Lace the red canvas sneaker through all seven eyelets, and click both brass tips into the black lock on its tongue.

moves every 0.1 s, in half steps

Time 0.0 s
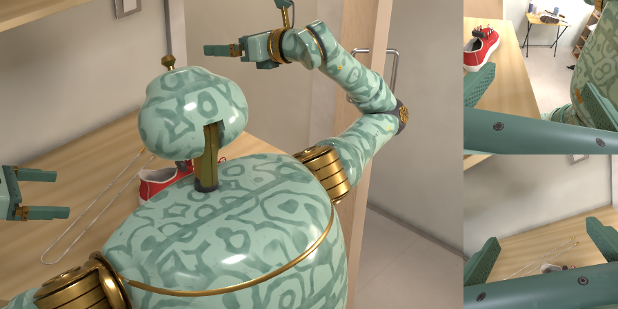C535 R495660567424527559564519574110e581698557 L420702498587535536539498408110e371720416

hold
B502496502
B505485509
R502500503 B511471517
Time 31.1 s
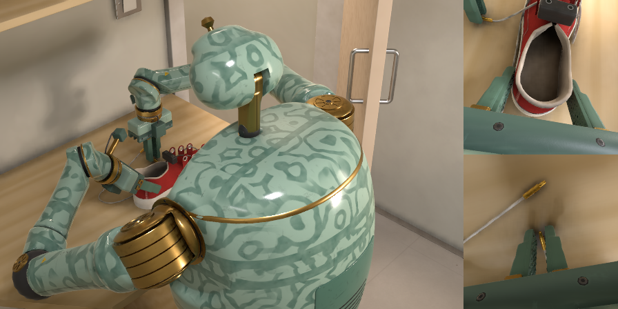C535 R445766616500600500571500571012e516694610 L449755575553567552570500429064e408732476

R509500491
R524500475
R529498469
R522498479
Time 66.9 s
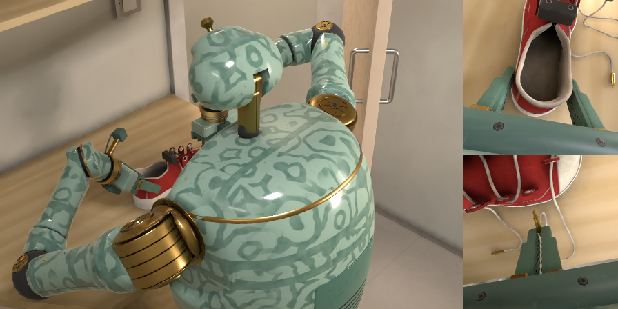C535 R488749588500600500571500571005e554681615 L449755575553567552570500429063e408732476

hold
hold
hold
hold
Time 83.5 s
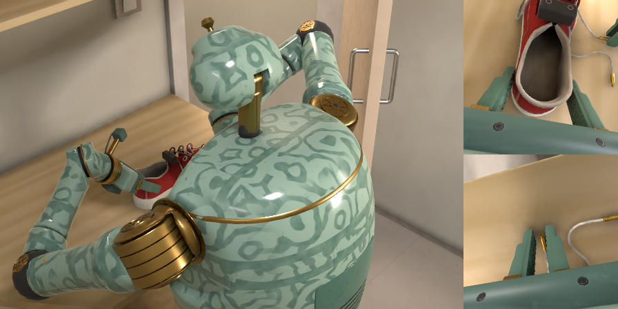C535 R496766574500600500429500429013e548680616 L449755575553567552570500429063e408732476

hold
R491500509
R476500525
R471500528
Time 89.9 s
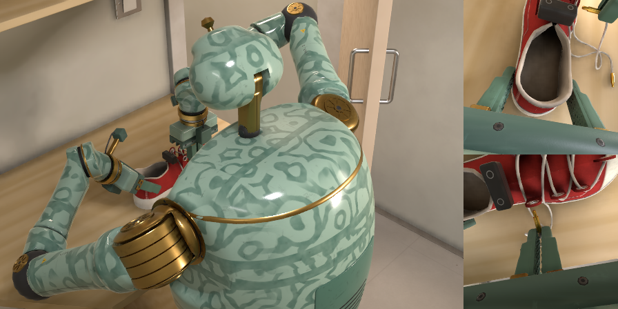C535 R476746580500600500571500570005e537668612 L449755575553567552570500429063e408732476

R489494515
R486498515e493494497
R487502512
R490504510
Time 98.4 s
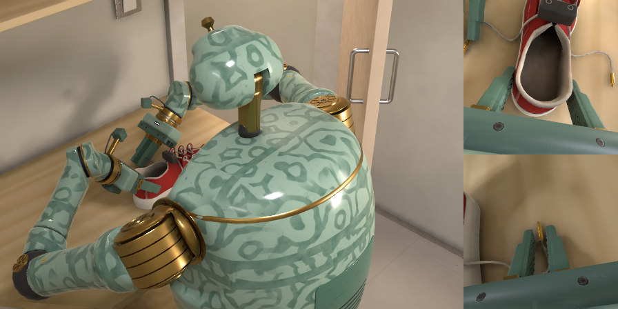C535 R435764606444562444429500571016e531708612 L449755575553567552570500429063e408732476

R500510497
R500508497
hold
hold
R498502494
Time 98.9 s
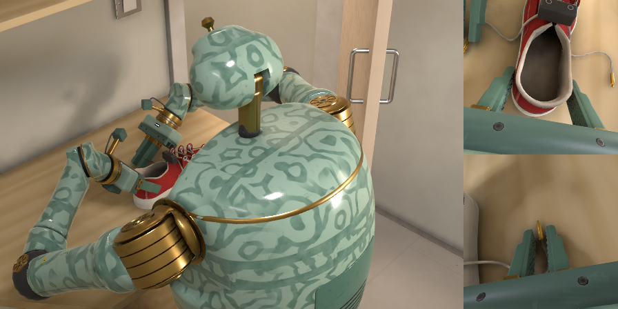C535 R435765606444561444429500571016e531709612 L449755575553567552570500429063e408732476

R496500491
R495498489
R495498494500500500484
hold
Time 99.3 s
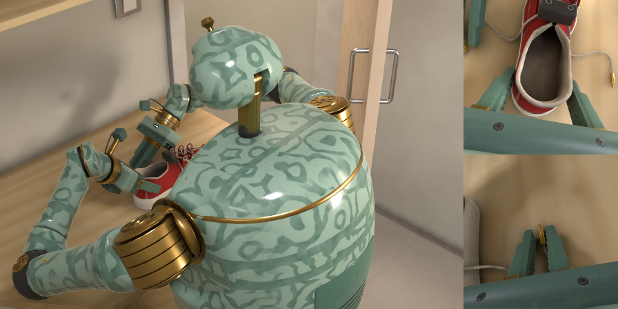C535 R434765605444561444429500571008e531709612 L449755575553567552570500429063e408732476

hold
R502500499
R502496499
R503474498507496500500
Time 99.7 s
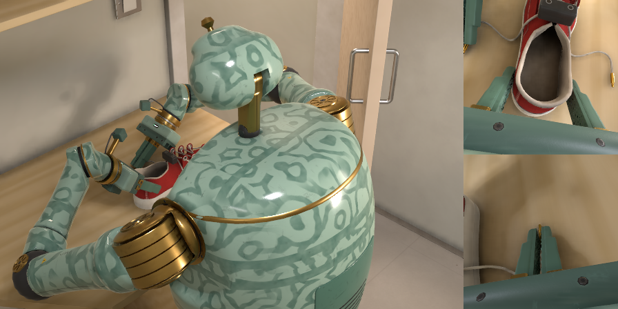C535 R434764605444562444429500571004e531709612 L449755575553567552570500429063e408732476

R506452495516490498500
R511444492530480498500
R516446488541472495500e503428510
R519448489546468496500e500422507
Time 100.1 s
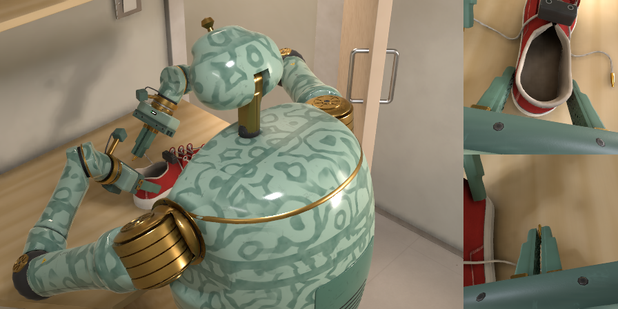C535 R436755603451572451421488560004e532698614 L449755575553567552570500429063e408732476

R520448490548468495500e500426503
R517448490548468495500
R517448490548468495500
R516448491548468495500
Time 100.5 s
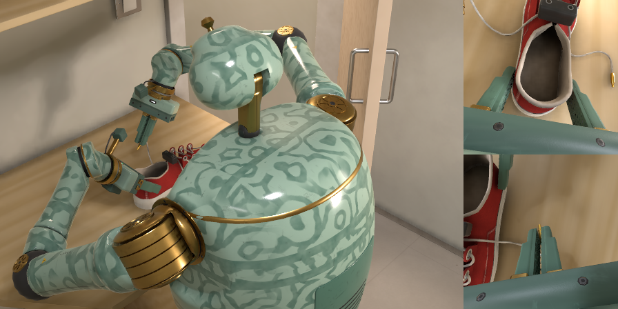C535 R441743602464589472409472530004e533683614 L449755575553567552570500429063e408732476

R517448490548468495500
R519454489548468495500
R522458486548468495500
R524466482548468495500
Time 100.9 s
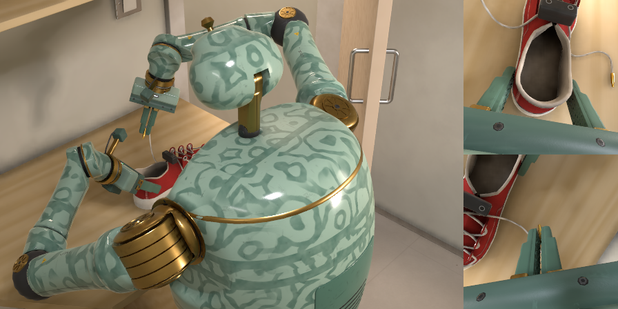C535 R445734600470595498405470497004e532670612 L449755575553567552570500429063e408732476

R526472478548468495500
R530478476546468496500
R533484474546470496500
R535490470548470495500
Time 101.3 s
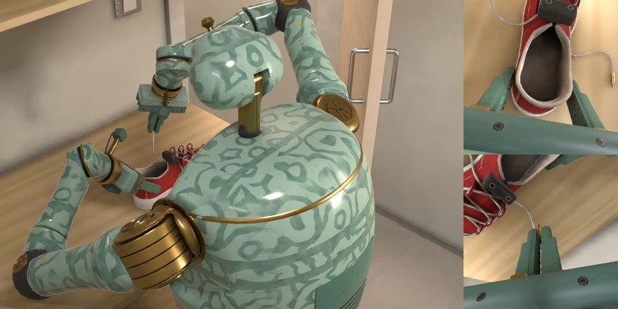C535 R451730595470592524408479467004e533660609 L449755575553567552570500429063e408732476

R535494467548468495500
R534496465548468495500
R535500467545470497500
R526518474533480498500
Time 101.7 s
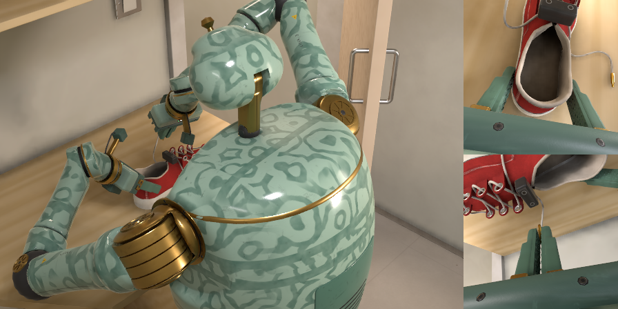C535 R458730588464582545418496443004e529651603 L449755575553567552570500429063e408732476

R515532484519488499500
R505526494
R502510499502498499500
R502500499
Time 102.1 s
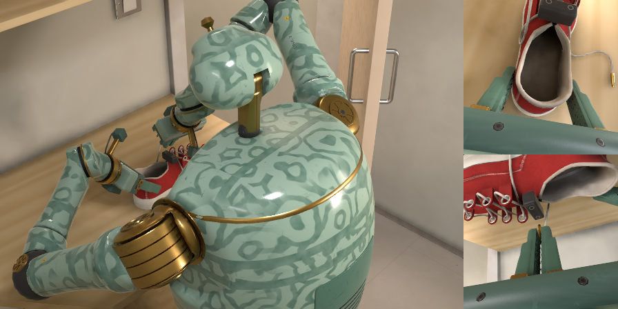C535 R459734587463579549420500440004e525651602 L449755575553567552570500429063e408732476

hold
hold
hold
hold
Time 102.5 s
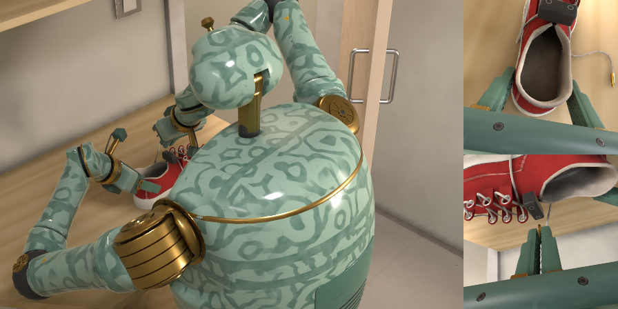C535 R460734587463579549420500440004e525651602 L449755575553567552570500429063e408732476

hold
hold
R500510503501502502500
R499520506
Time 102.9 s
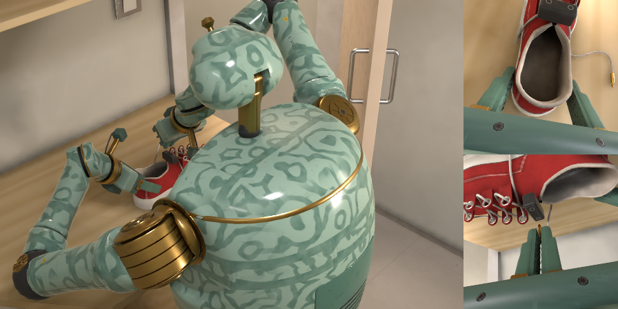C535 R459735587463579549420500440004e524651602 L449755575553567552570500429063e408732476

R500524503
R501520502
R503518500
R503520500
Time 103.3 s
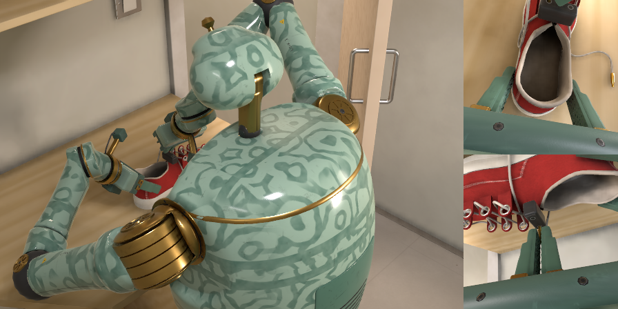C535 R459738588462578550420499440004e522653602 L449755575553567552570500429063e408732476

R501518502
R501514502
hold
hold
R503500500
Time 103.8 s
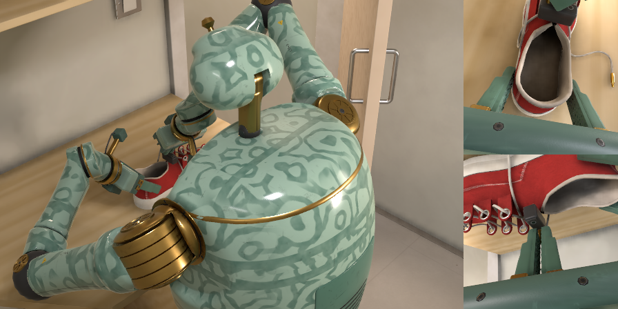C535 R459740588462578550420499440004e521654602 L449755575553567552570500429063e408732476

R503492500
hold
hold
hold
hold
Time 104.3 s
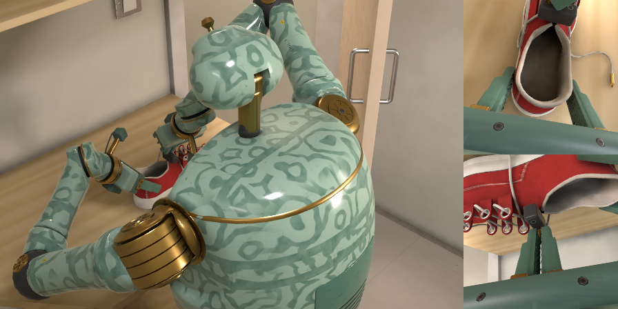C535 R459739588463579549420499440004e522654602 L449755575553567553570500429063e408732476

R500498500
R502500499502502499510
R502500499502502499508
R502500499
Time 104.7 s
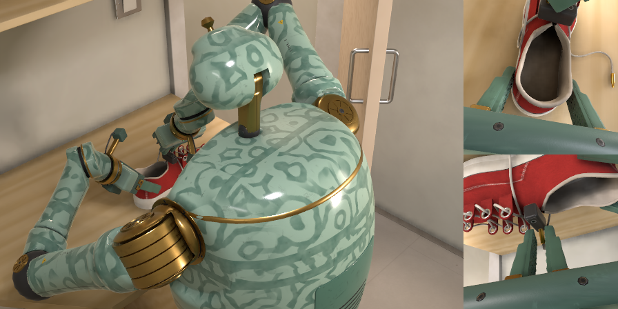C535 R459739588464579549419500441012e522654602 L449755575553567553571500429063e408732476

hold
R503498498
R506482491
R513466483498500501503
R521468478485508503500
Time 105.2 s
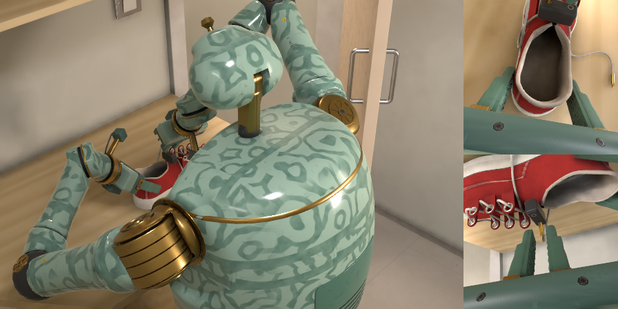C535 R461735586464579549419499441015e523651601 L449755575553567553571500429063e408732476

R531480475470520502500
R535490477460528502500
R535498477455530503500
R535500477452530505500e567534528
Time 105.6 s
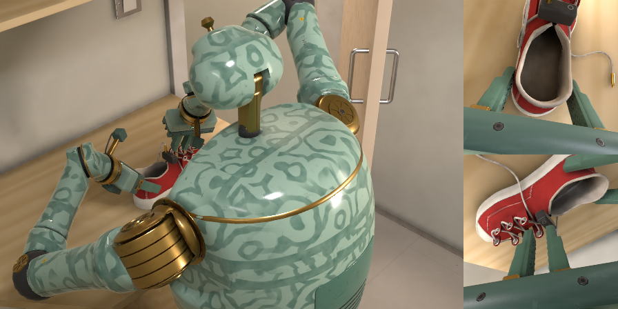C535 R468733581470590531410483461015e534655606 L449755575553567552571500429063e408732476

R537500476452532505500
R536500474452532505500
R534504475452532505500
R531506478452532505500
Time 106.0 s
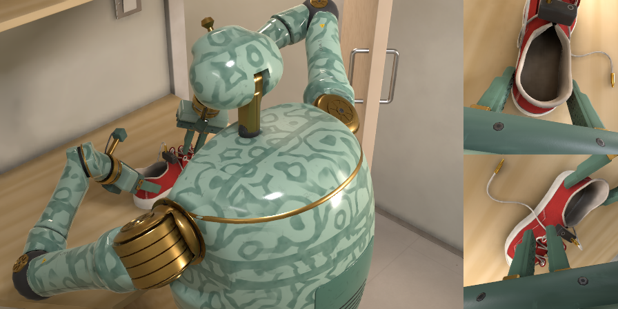C535 R475734576470595505405470492015e549663611 L449755575553567552570500429063e408732476

R531508478454530504500
R529514479452530502500
R528518480451530504500
R527524483452532505500
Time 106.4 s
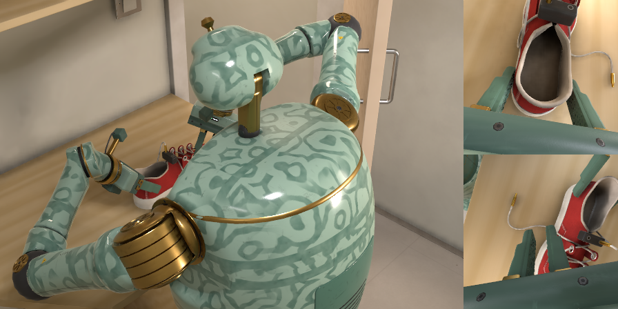C535 R481737572466592479407470523015e563675613 L449755575553567552570500429063e408732476

R525530484455532506500
R524538485454532504500
R521544485454530504500
R521546488452530505500
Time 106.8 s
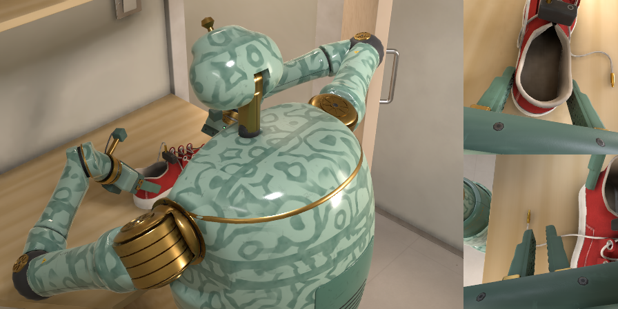C535 R485744569457582461415479549015e577686610 L449755575553567552570500429063e408732476

R520546490453532507500
R520546490455532506500
R520544490456530504500
R513528493472518503500
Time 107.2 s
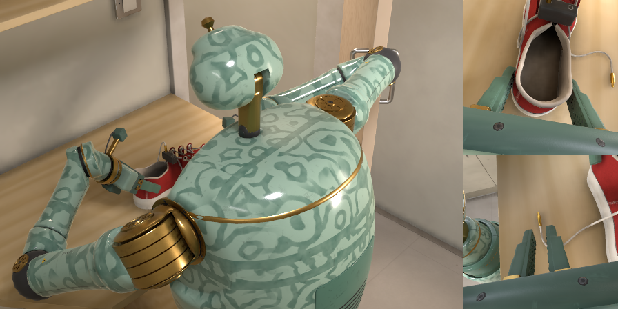C535 R489755566443563447431499572015e587693605 L449755575553567552570500429063e408732476

hold
hold
hold
R485510483
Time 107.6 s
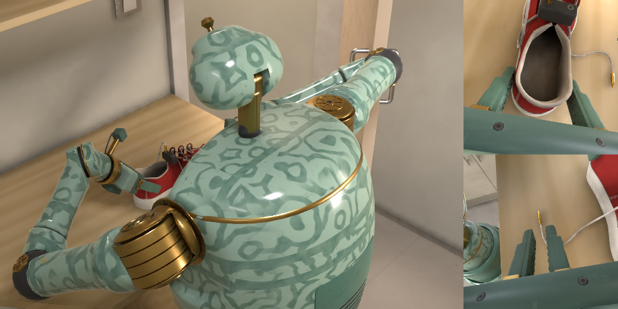C535 R489755566442562446432500573015e588694605 L449755575553567552570500429063e408732476

R469520468500498500500
R463526463e435502533
R468524466
R480522475
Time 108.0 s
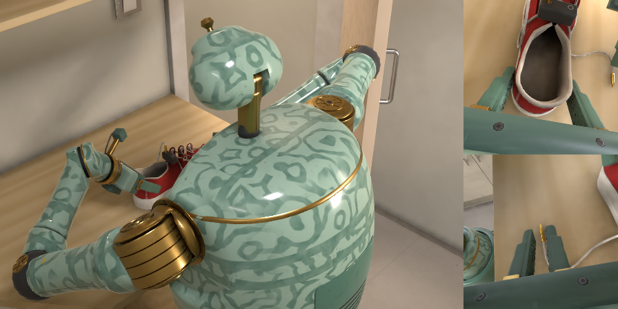C535 R483760559443562446431500572015e576694611 L449755575553567552570500429063e408732476

R489520485
R496512495
hold
hold
hold
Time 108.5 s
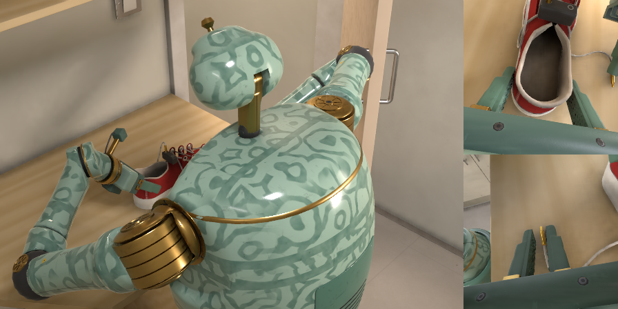C535 R481763558443561446431500572015e572695612 L449755575553567552570500429063e408732476

R500504500
R500508500
R500508500
R502508499
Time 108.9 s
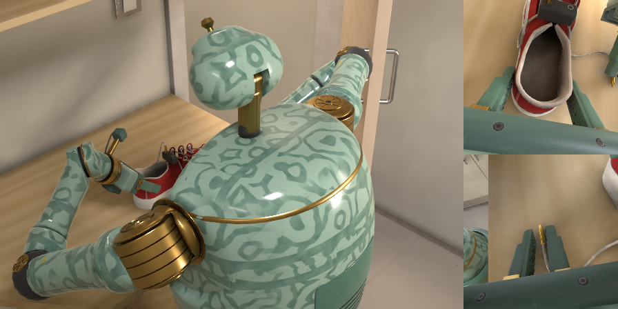C535 R481764558443561446431500572015e572696612 L449755575553567552570500429063e408732476

R502510499
R502510499
R500500500
hold
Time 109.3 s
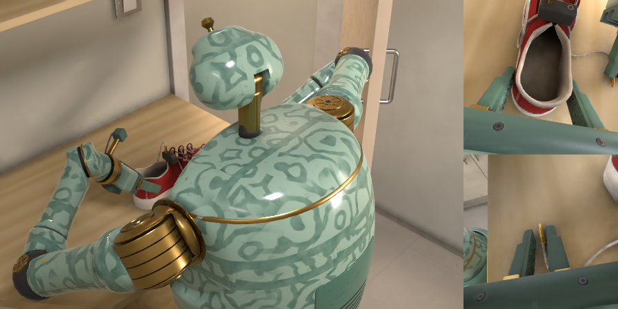C535 R481765558443561446431500572015e572696612 L449755575553567552570500429063e408732476

hold
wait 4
R500498500
hold
R502498499500498500485
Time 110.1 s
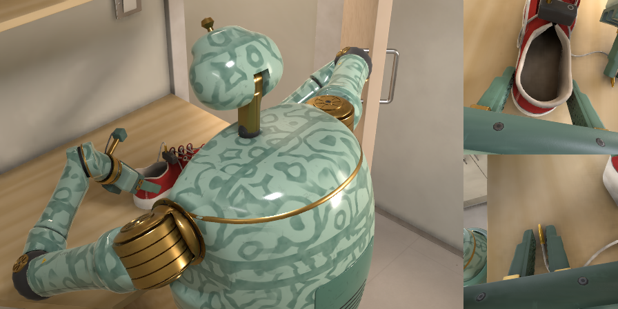C535 R481764558443561446431500572013e572696612 L449755575553567552570500429063e408732476

hold
hold
R500500500
R500496500502500499500
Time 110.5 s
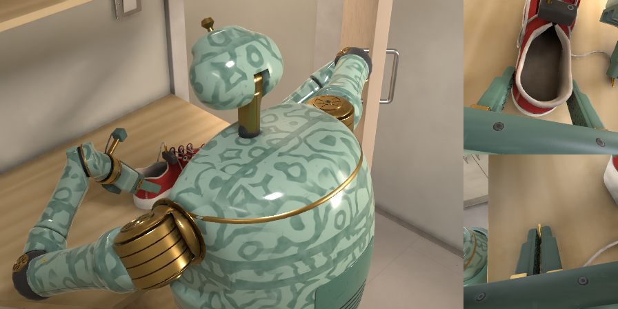C535 R481764558443562445430500572005e572696612 L449755575553567552570500429063e408732476

R498474501507496500500e506492498
R498452504516490498500e509482499
R497444507529480496500
R494448509541472495500
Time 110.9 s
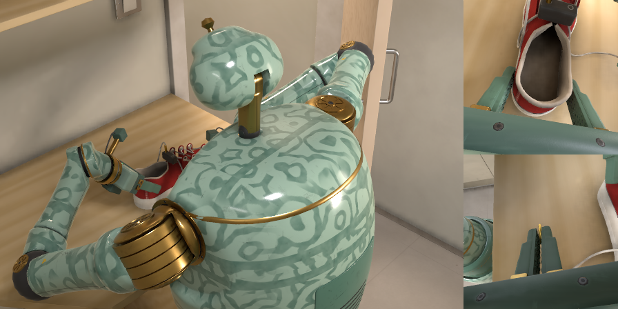C535 R481756559450571450424490564005e572693612 L449755575553567552570500429063e408732476

R491450511546468496500
R492450513548468495500
R493448515548468495500
R492450516548468495500
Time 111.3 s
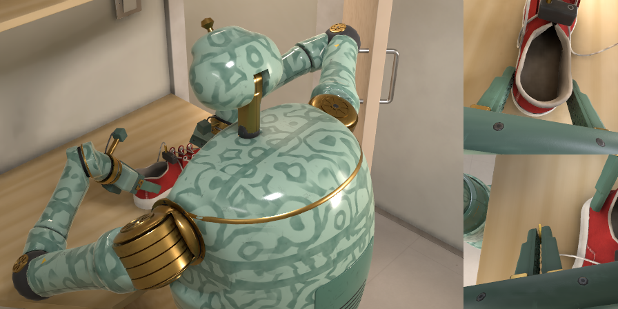C535 R479745563461586468411475539005e564682614 L449755575553567552570500429063e408732476

R492450516546466496500
R492448516546466496500e446428490
R490452517549468496500e445424485
R487458519549468496500e446424480
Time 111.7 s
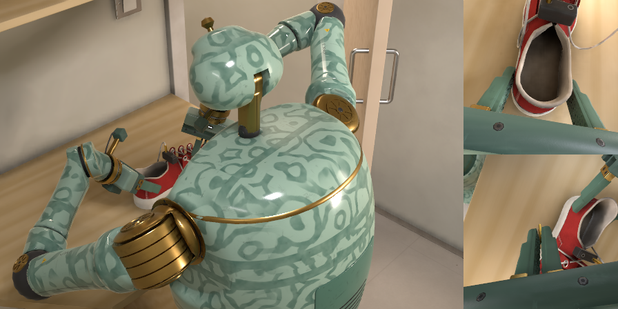C535 R477735567469595491405469506005e553668613 L449755575553567552570500429063e408732476

R483466525548468495500
R480472527548468495500
R477480529548468495500
R475486533549470496500
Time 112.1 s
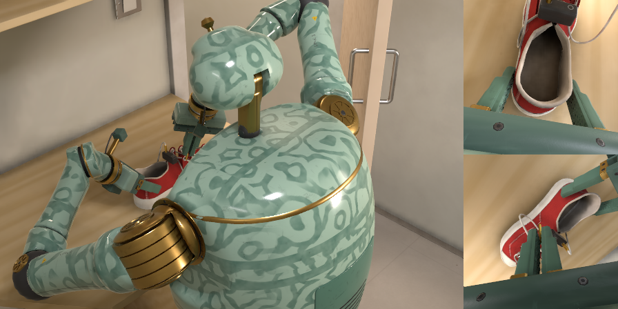C535 R473731572471595514406475478005e542655607 L449755575553567552570500429063e408732476

R471492536548470498500
R469496535548468498500
R469496535549468496500
R470500534546470496500
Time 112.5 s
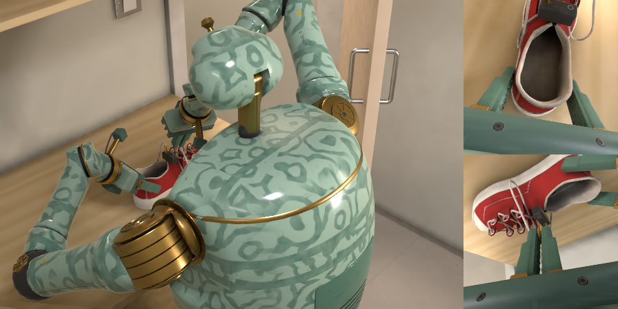C535 R467730580468586539414490451005e531646601 L449755575553567552570500429063e408732476

R479516525535478497500
R488532514519486499500
R495526504508494501500
R498510501503498500500
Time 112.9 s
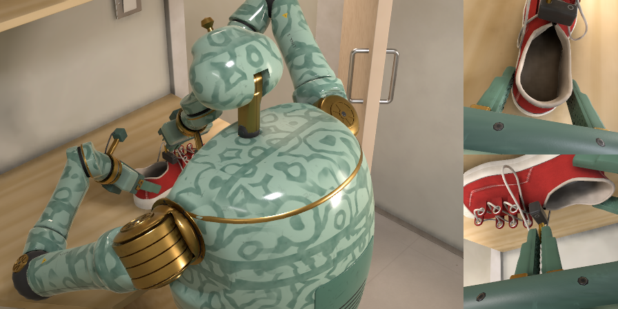C535 R463734583463579549420500440005e523646597 L449755575553567552570500429063e408732476

R502500499
hold
hold
R503510500
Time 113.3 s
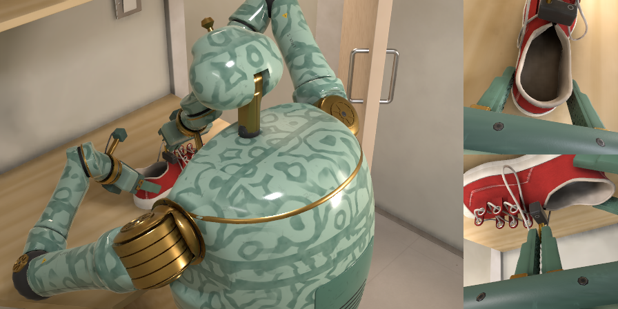C535 R463734583464579549420500440005e523646597 L449755575553567552570500429063e408732476

R504520499
R504522499
R502518499
R502518499
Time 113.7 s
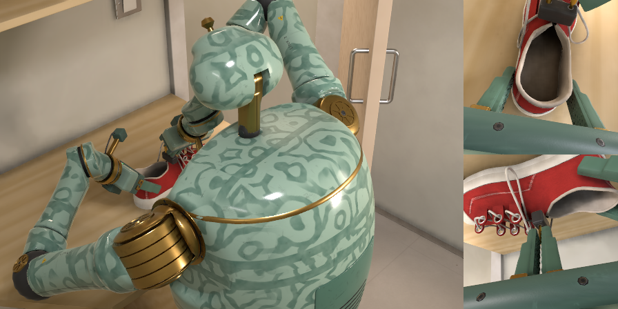C535 R464738583463579550420500440005e521648598 L449755575553567552570500429063e408732476

R502520499
R503518500497500500500
hold
hold
